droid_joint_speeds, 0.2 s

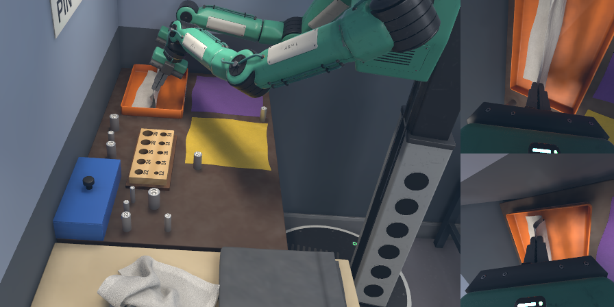R joints 30 16 -13 72 22 -74 86, 735 -306 77, 41 8 -91, -89 -17 -42, 2. L joints 50 -15 -60 45 14 -74 -24, 701 -132 81, 41 7 -91, -89 -17 -41, 2. Torso joints 796. Base. Camera 272 1252 899, 9 -80 -60, -98 -18 8

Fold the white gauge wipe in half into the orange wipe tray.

[-0.15, 0.02, 0.02, 0.08, 0.00, 0.07, 0.00, 0.96, -0.10, 0.00, -0.03, 0.02, -0.03, 0.02, 0.05, 0.96, 0.000, 0.000, 0.000, 0.00]
